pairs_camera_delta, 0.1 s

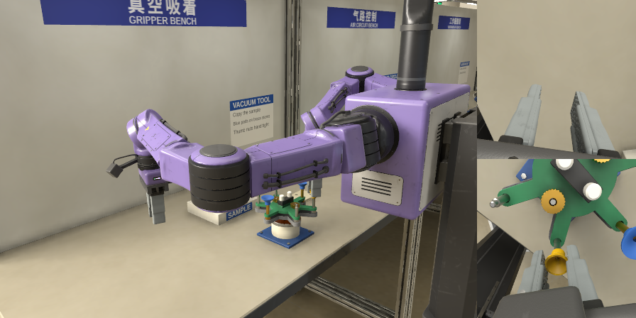R 227 96 1161, 3 96 28, -15 -27 95, 24. L -196 134 930, 3 96 29, -41 -25 88, 35. Base. Camera 585, -3 -96 -29

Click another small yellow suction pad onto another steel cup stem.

R: position x=+0 y=-2 z=-1 rotation rx=+0.2 ry=+0.0 rz=+0.1 grip=-24 | L: position x=+0 y=+0 z=+0 | base forward=+0 left=+0 turn_left=+0.0
